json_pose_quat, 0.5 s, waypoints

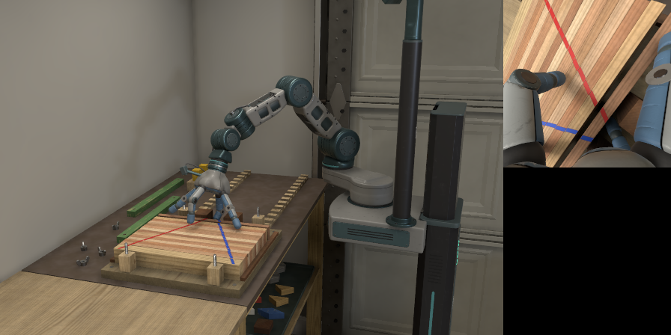R 491 381 71, 9 49 -87, -15 -85 -50, 95, tips 0 -57 157, 124 0 138, 0 57 158, -124 0 138. Base. Camera -253 1741 679, 38 -88 -27, -92 -39 -1
{"arm": {"position": [0.491, 0.381, 0.071], "rotation": [0.255, -0.963, 0.086, -0.023], "gripper": 0.095, "thumb": [0.000, -0.057, 0.157], "index": [0.124, 0.000, 0.138], "middle": [0.000, 0.057, 0.158], "ring": [-0.124, 0.000, 0.138]}, "base": [0.000, 0.000, 0.000]}

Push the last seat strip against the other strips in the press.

{"arm": {"position": [0.489, 0.399, 0.071], "rotation": [0.256, -0.963, 0.086, -0.024], "gripper": 0.085, "thumb": [0.000, -0.056, 0.157], "ring": [-0.123, 0.000, 0.139]}}
